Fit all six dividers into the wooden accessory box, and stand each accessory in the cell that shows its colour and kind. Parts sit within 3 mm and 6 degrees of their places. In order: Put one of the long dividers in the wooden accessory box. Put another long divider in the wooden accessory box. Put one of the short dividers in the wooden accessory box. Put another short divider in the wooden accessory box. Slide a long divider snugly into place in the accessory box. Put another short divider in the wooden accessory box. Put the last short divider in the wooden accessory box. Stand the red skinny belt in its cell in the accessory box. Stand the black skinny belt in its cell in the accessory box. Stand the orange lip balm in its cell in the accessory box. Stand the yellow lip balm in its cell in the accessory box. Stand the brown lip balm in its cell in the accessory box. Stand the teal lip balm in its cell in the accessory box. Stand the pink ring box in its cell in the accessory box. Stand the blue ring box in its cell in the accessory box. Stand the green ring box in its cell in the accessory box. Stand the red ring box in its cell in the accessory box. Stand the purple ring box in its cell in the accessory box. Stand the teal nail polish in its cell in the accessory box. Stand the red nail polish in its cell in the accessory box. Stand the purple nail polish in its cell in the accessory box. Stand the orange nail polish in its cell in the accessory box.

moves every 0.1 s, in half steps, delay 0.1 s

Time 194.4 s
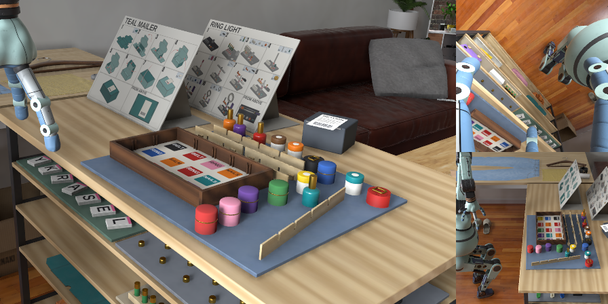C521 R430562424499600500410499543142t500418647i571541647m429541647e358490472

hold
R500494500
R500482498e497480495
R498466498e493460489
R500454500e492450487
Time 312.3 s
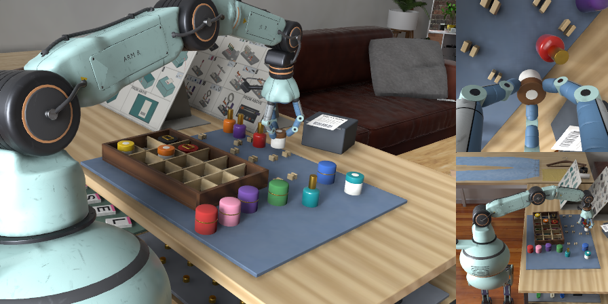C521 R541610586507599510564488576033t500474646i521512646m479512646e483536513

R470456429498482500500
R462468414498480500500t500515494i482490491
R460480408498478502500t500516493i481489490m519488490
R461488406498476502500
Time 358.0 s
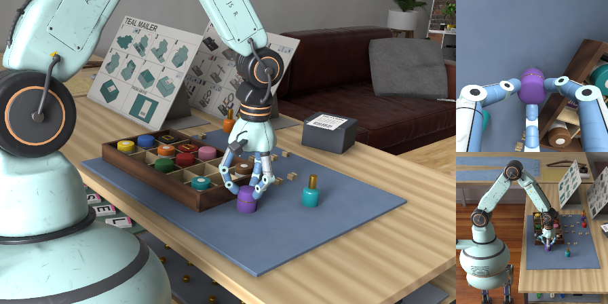C521 R518615502499600500440499580034t500475646i522513645m479512646e468484481

Ri487493495
R500492500
R498482502498502500500
R495464505498508500500
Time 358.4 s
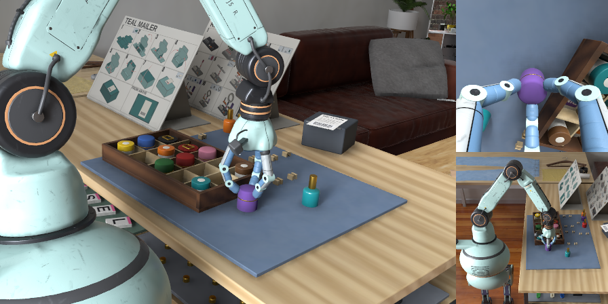C521 R518613502499600500440500580034t500475646i522512646m479512646e467483481

R490450511500516500500
R486450516502522500500
R481458522500528500500
R481472524500532500500
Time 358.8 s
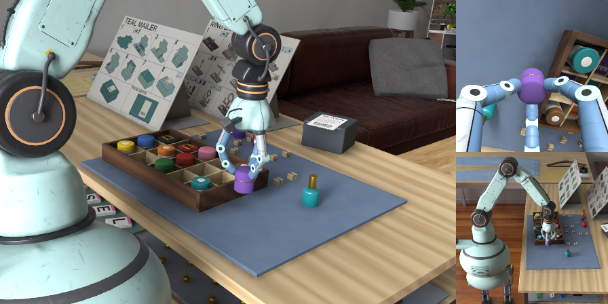C521 R516604505500600500451500587034t500475646i522512646m479512646e461479478

R481480522500532500500t500511496i486493494m514491493
R481486522500532500500t500510496i487494495m513492494
R479490523500532502500
R479494523502532502500
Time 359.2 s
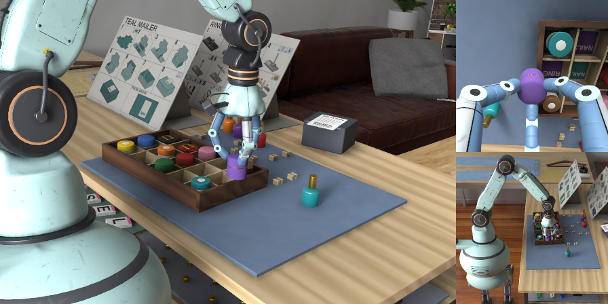C521 R511599510500600499474501597034t500475646i522513646m478512646e456477478

R481498522502532500500
R481502522500532500500
R481506522500530500500t500511496i486492494m515491493
R485510518500526500500t500510496i488493495m514492494
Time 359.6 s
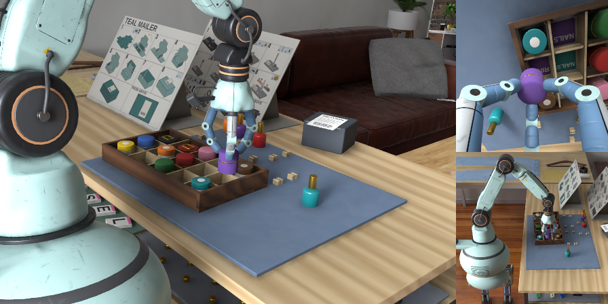C521 R507599515500600500499500600034t500475646i522513646m478512646e453477479

R488512512502520500500
R493512509502512500500m513492494
R495512505500506500500
R498508502
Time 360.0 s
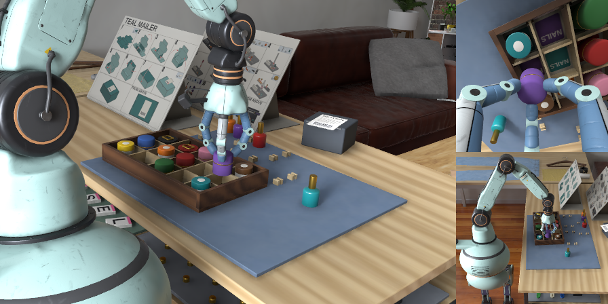C521 R505602517500600500512500599034t500475646i522513646m479512646e453478481

hold
hold
R500500500
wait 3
R500502500
R500506500
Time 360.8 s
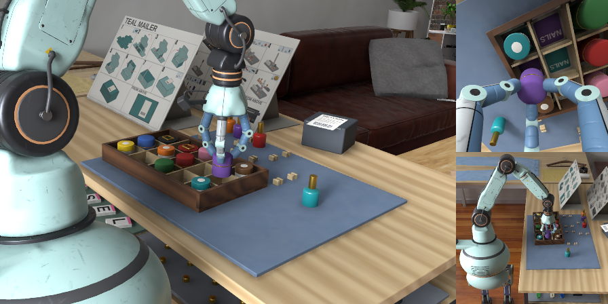C521 R504603518500600500512500599034t500475646i522513646m478512646e453479481

R500512500
R500520500
R500528500
R500532500
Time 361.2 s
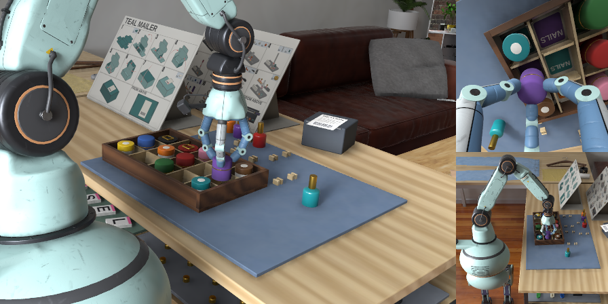C521 R504605517500600500512500599034t500475646i522513646m478512646e454480483

R500530500
R500522500
R500516500t500508497i490495496m510493495
R500508500t500503499i497498499m504498499
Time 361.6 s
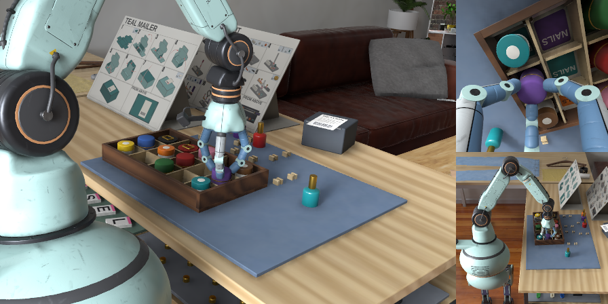C521 R504611517500600500512500599034t500475646i522513646m478512646e457482486

R500504500t500499500i501500500m499501500
Rt500497500i503501500m498502500
Rt500497500i503502500m497501500
R500500500498500500500m498501500
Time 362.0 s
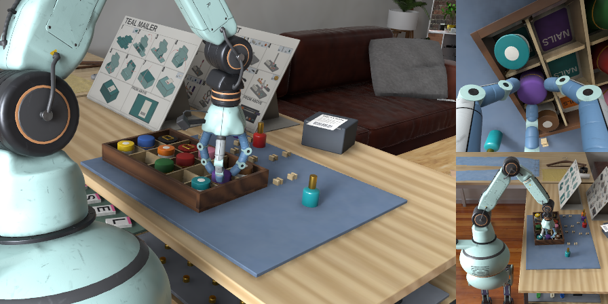C521 R504613517500600500512500599039t500473646i524514646m477514646e457483486

Rt500498500m498501500
R500500500t500498500i501501500m498501500
hold
R500492500t500498501i501501501
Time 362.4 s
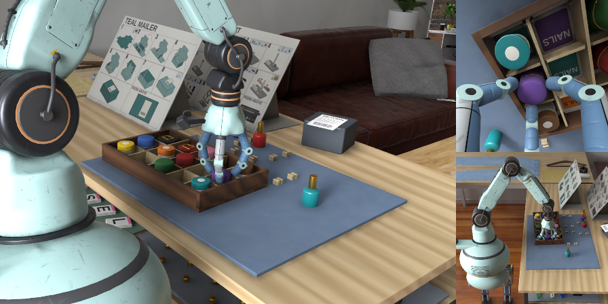C521 R504613517501600499512501599044t500470646i526515646m474515646e457483486

R500480500t500504501i497498501m503498501
R500458500t500509501
R506444499t500505500i496497500m504498500
R533450495t500505500i495497500m505497500
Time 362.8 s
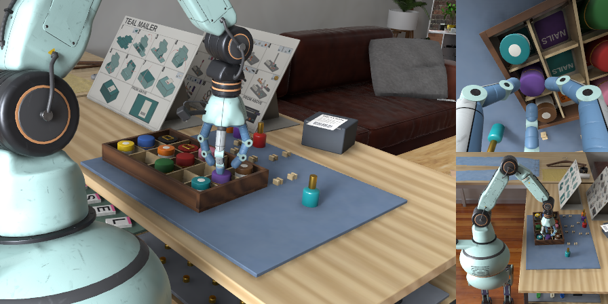C521 R504606517501600499512501599037t500475647i524514647m476514647e455481484

R564466493t500503499i496498499m504498499
R586482492500498500500t500509497i490495496m510494496
R594496489t500503499i496498499m504498499
R599502488500498500500t500505498i492495497m507496497
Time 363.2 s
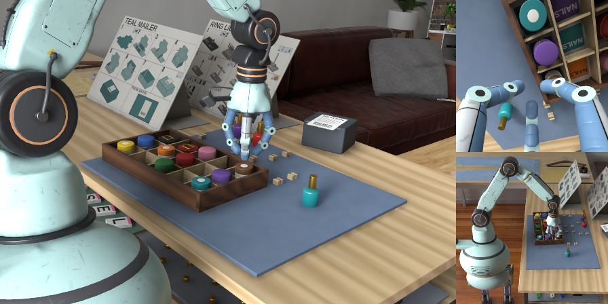C521 R519600516500600499511501599022t500482645i517510645m483509645e459481481

R599504488t500496502i503502502m497502502
R596508489502498500500i504502502
R592510489
R578512491500498498500
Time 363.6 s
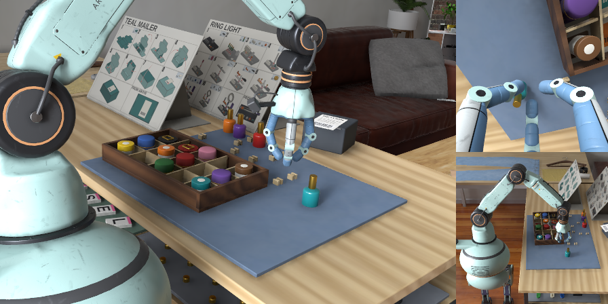C521 R540601514499600500510500600025t500479647i518510646m482510646e474488482

R557514494t500499500
R535514497
R518512499
hold
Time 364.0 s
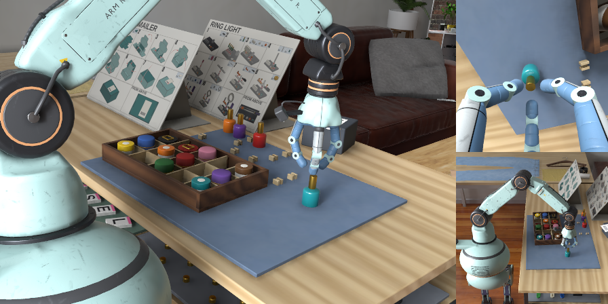C521 R551604512499600500509500600027t500478647i519511647m482511646e484494482

R502502500
hold
hold
R498514500500498500500
R498526500t500505500i496498500m504498500
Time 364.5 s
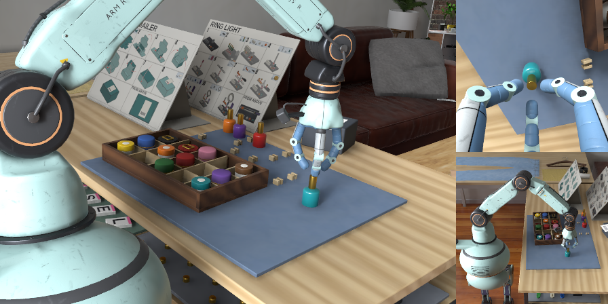C521 R552605512500600500509500600027t500478647i519511647m482511646e484495483

R500526500
R500520500t500505500i496497500m504498500
R500514500t500505500i496497500m504498500
R500508500t500505500i496497500m504498500
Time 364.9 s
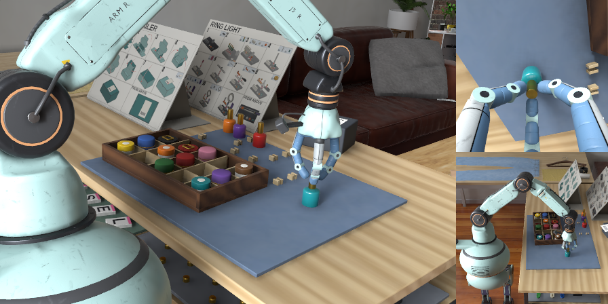C521 R552610512500600500508500600018t500483647i515508647m485509647e486497484

R500504500t500503498i495498498m504497498
Rt500508496i489494494m511493494
Rt500512493i484491490m516490490
Rt500513493i483491489m517490489
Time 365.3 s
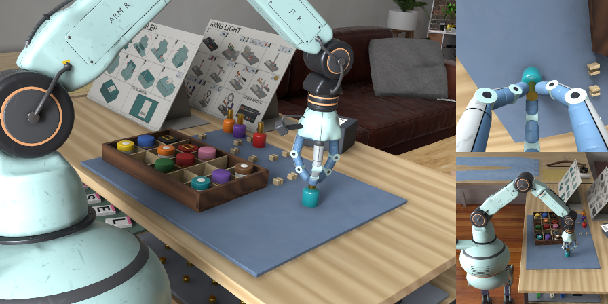C521 R552611512500600500508500600011t500487646i512507646m488507646e486498484

Rt500514493i483490489m518490489
Rt500514492i482490488m519490487
R500498500t500515492i481489488m520489487
R500490500
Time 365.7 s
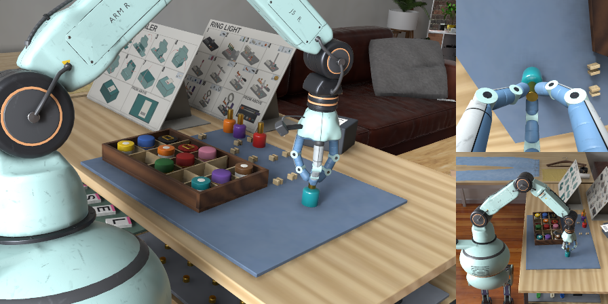C521 R552611512500600500508500600010t500487645i511506646m488507646e486498484

R498480500i481489487
R488462502
R473446506
R449440515500500502500
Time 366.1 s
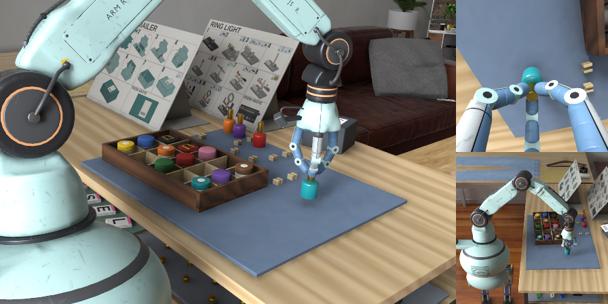C521 R550605513500600500508500600010t500487645i511506645m488507646e484495483

R430446521500502502500
R418456523
R412466524
R408478525500502500500
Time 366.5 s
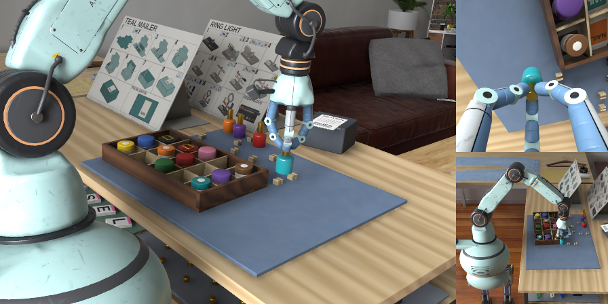C521 R534594517500600500509500600010t500487645i511506645m488507646e471486482

R408486525
R407494527500502502500
R405500527
R410508526500502502500
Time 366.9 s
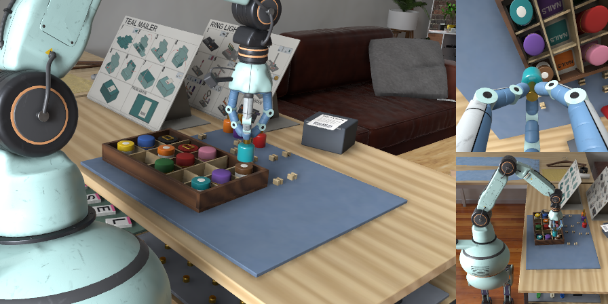C521 R514592523500600500511500599010t500487645i511506645m488507646e457479481

R414514524
R429522518
R448526513
R473524508
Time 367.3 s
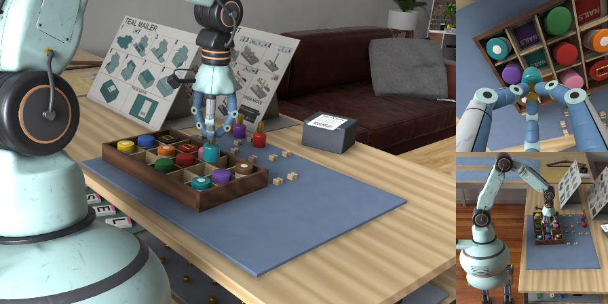C521 R497595527500600499512501599010t500487645i511506645m488507646e448477481

R489518505
R498510502
hold
hold
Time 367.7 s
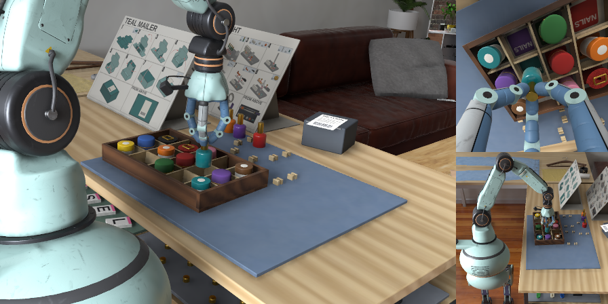C521 R494599528500600500511500599010t500487645i511506645m488507646e447478483

hold
R498500500500502498500
R498502500
R498504498
R500510498500500498500
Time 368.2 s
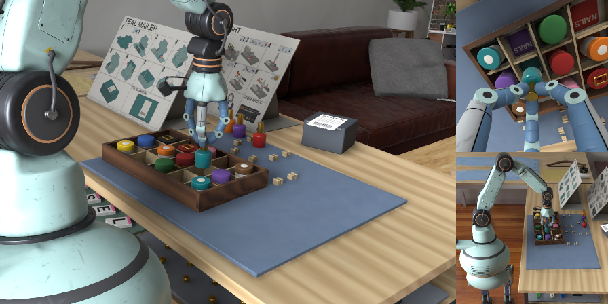C521 R494599528501600500512500599010t500487645i511506645m488507646e447478482

R500520500
R500530500m520488486
R500532500
R500530500
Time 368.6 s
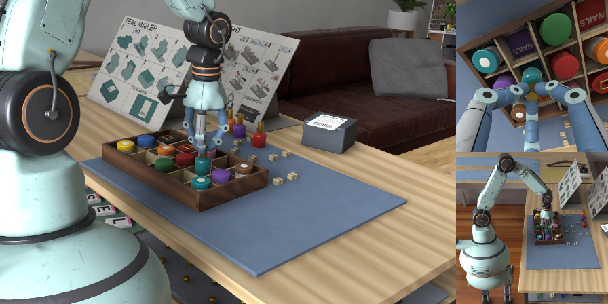C521 R494604527501600500512500599010t500487645i511506645m488507645e448479484

R500522500
R500516500t500512494i485492491m515491490
R500508500t500504498i495497497m505497497
R500504500t500499500i501500500m499500500
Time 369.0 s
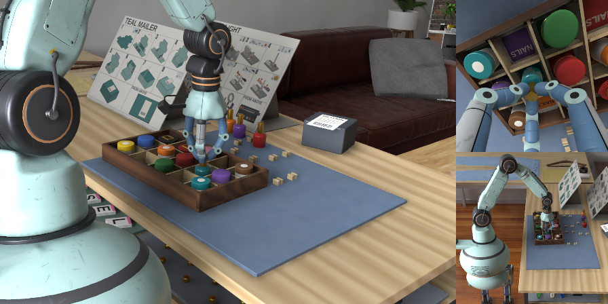C521 R494608527501600500512500599010t500487646i511506646m488507646e450481487

Rt500497500i503501500m498501500
Ri502501500m498501500
hold
Rt500499500
Rt500499500i501501500
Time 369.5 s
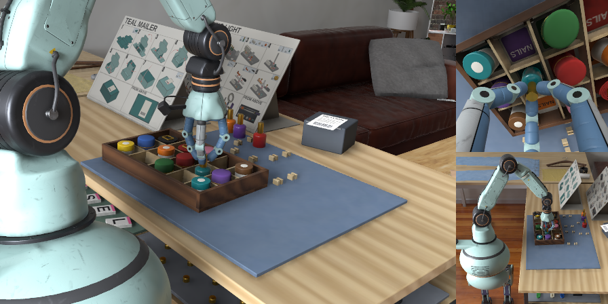C521 R494609527501600500512500599016t500484646i514508646m485508646e450481487

R500492500t500498500i502501500m499501500
R500480500t500495501i504503501m496502501
R503462506t500495501i504503501
R509452519
R526466548502500498500m498501500
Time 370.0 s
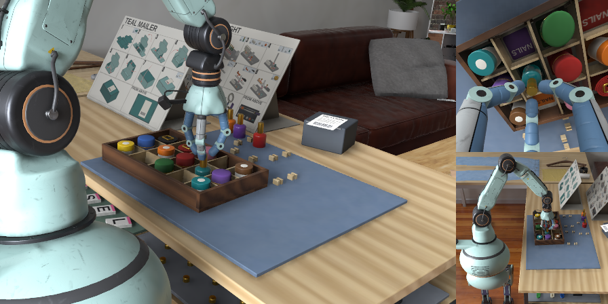C521 R494604528501600500512500599024t500480646i517510646m483510646e448480485

R542486577505500497500
R548498592505498497500
R547500594506498499500
R548502592506498497500
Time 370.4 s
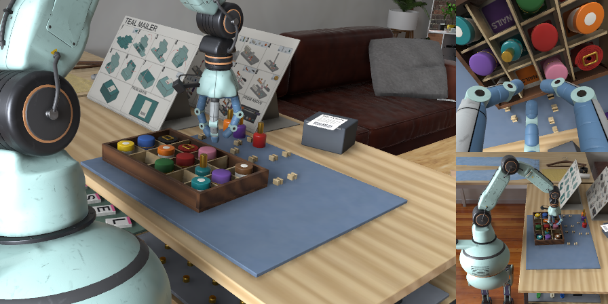C521 R502600543503600502512498599027t500478647i519511647m481511647e452484490

R548502592506498497500
R547502594506498497500
R548504592506498497500
R548506592506498497500
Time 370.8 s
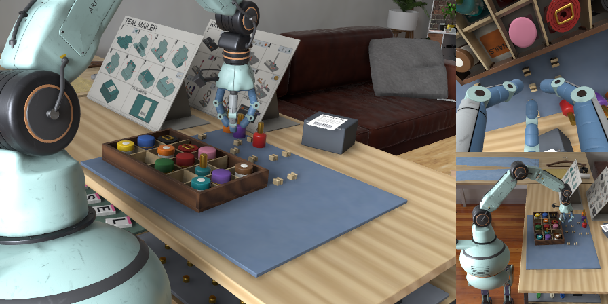C521 R512600563504600506510494599027t500478647i519511647m481511647e460495501

R548506592506500497500
R546508589506500497500
R544510587507498495500
R538514572506498497500
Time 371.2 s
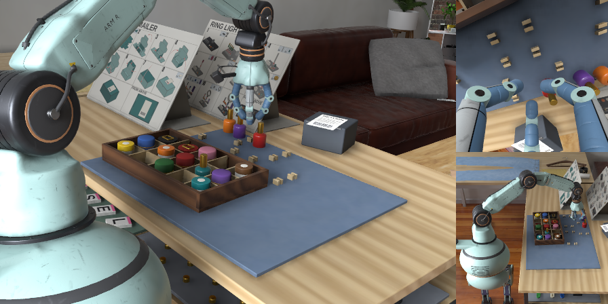C521 R522601583506599509510490599027t500478647i519511647m481511647e469513510

R529514555506498499500
R519512535
R511510520502500498500
R505506509
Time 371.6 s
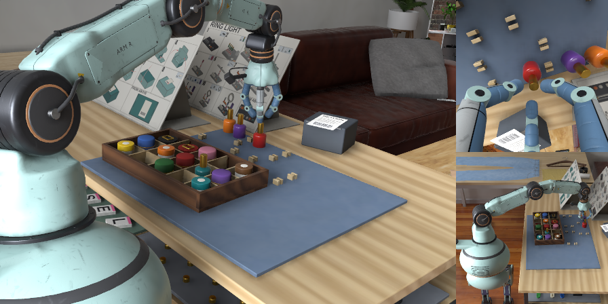C521 R529605595507599512508487599027t500478647i519511647m481511647e476532516

R501504504
hold
R500500500
hold
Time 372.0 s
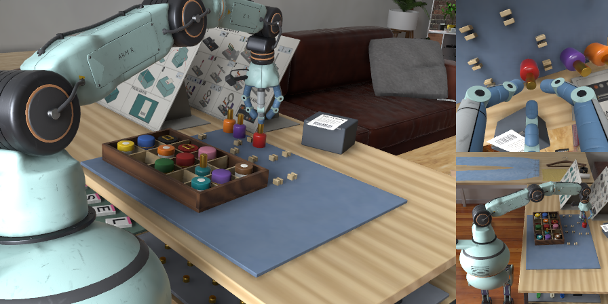C521 R529606597508599512508487599027t500478647i519511647m481511647e477535517

hold
R500514500
R500526500500500498500t500505500i496497500m504498500
R500528500
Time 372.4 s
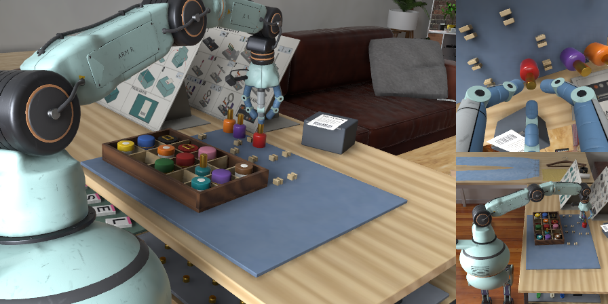C521 R529606597508599513508487599027t500478647i519511647m481511647e477535517

R500520502t500505500i495497500m504498500
R500514502t500505500i495498500m504498500
R500508500t500504500i496498500m504498500
Rt500502499i497498499m503498499
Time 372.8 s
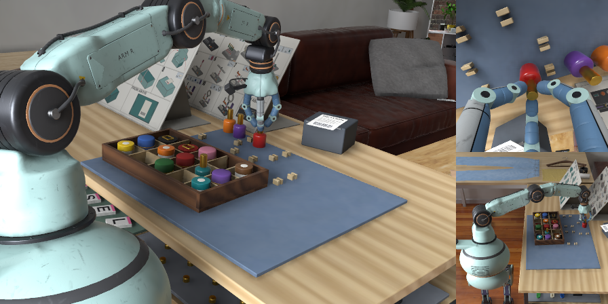C521 R530611597509599513508487599016t500484647i514508647m485508647e476536517

Rt500506496i491494494m509495495
Rt500510494i486492491m513493492
Rt500509495i488493492m511494493
Rt500510495i486492492m513493492
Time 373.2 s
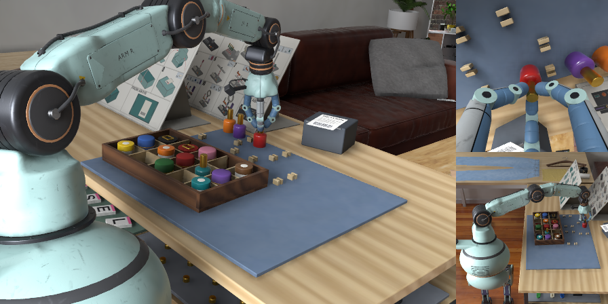C521 R530612597509599513508487599011t500487646i511507646m488507646e476536517

Rt500512494i485491490m515492491
R500498500i484490490m516491491
R498490500
R494480497
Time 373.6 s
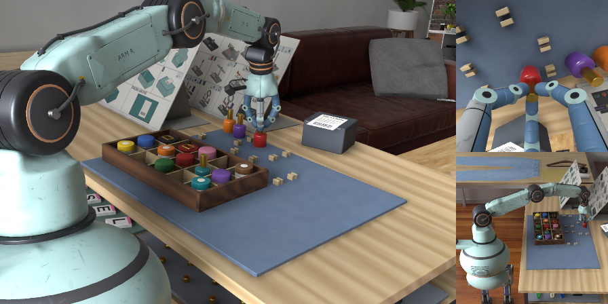C521 R529612597509599513508487599010t500487645i511507646m488507645e476536517

R482468485m515492491
R466460471
R446458456498500502500t500513493i483490489m516491490
R429464444t500515492i481489487m518490488
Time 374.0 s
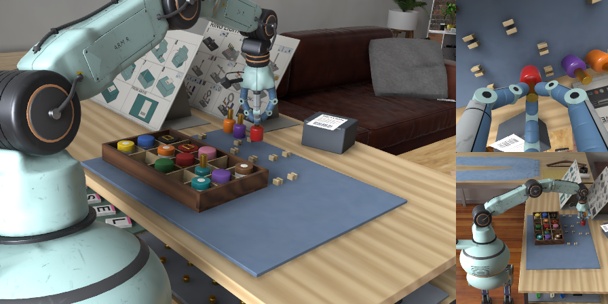C521 R526605594509599513508486599010t500487645i511506646m488507645e472524515

R422472437t500517491i479487485m520488486
R422480435t500518490i478487484m521488485
R424486435498500502500t500517490
R420488434
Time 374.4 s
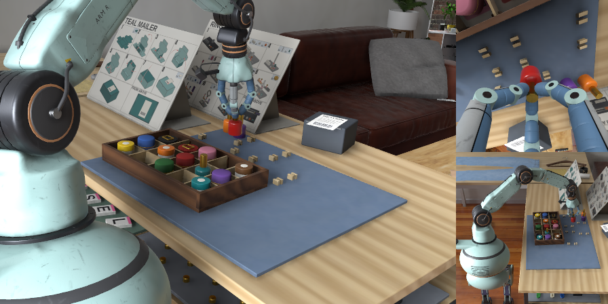C521 R510599581508599513508487599010t500487645i511506645m488506645e459501507

R420490434m521488486
R420490434496500501500
R420492436495500503500
R422496437
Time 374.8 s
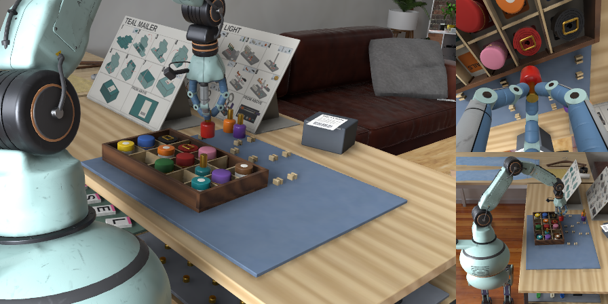C521 R492596566508599512508488599010t500487645i511506645m489507645e447487496

R420498434
R420498434498500502500
R422498437t500515491i480488486m519489487
R428500439t500517490i478486484m521488485
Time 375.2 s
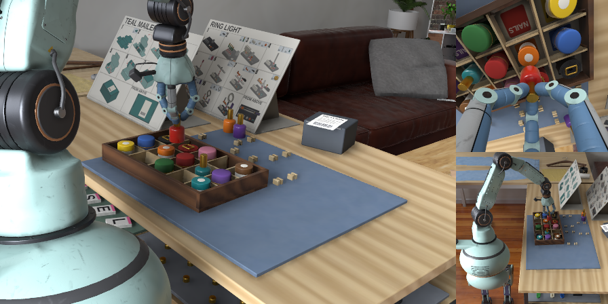C521 R475595551507599511508488599010t500487645i511506645m489507645e437478485

R440506451498500502500
R457512464m522487485
R478516483498500502500t500515491i480488486m519489487
R493518495t500512494i484490490m514491491
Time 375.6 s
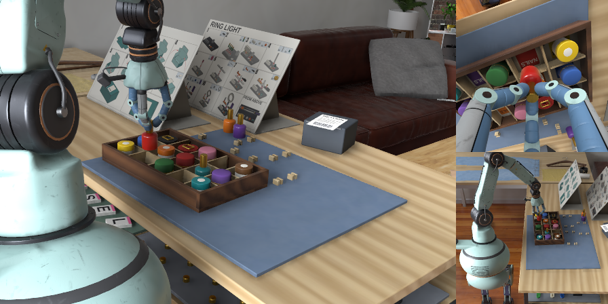C521 R462597540507599510508489599010t500487645i511506645m489507645e430474477

hold
R500504502m515491491
hold
hold
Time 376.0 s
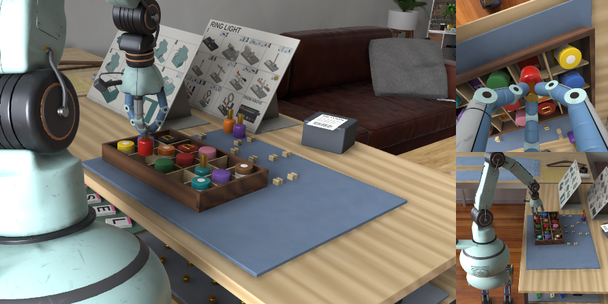C521 R461599540506599510509490599010t500487646i511506645m488506645e430474478

hold
R500500500498500502500
R500500500495498503500
R502504500495498503500
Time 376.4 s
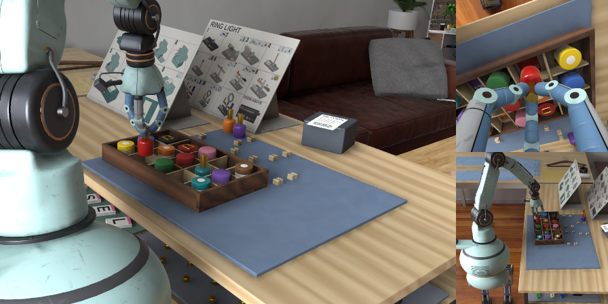C521 R461599540505600508508491599010t500487646i511506645m488506645e430475479

R502510500496500501500t500512494i485491491m514492492
R500522500
R498530502498500500500
R500532500
